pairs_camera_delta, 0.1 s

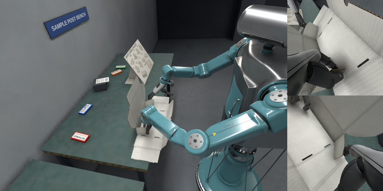R 131 25 1178, 35 74 58, -94 29 20, 96, tips 15 -37 106, 20 130 107, 4 131 108. L 12 227 976, -18 90 39, -4 39 -92, 18, tips 25 -48 120, 22 -61 124, 4 -102 126. Base. Camera 1604, -10 -79 -61

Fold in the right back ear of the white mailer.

R: position x=+5 y=+4 z=-4 rotation rx=-0.1 ry=+0.1 rz=-0.4 thumb thumb_x=+0 thumb_y=+1 thumb_z=+0 index index_x=+1 index_y=+0 index_z=+0 middle middle_x=+0 middle_y=-1 middle_z=+0 | L: position x=+1 y=+16 z=+3 rotation rx=-3.1 ry=+0.3 rz=-0.9 grip=-14 thumb thumb_x=+2 thumb_y=-23 thumb_z=-14 index index_x=-2 index_y=+18 index_z=-8 middle middle_x=+0 middle_y=-3 middle_z=+1 | base forward=+0 left=+0 turn_left=+0.0
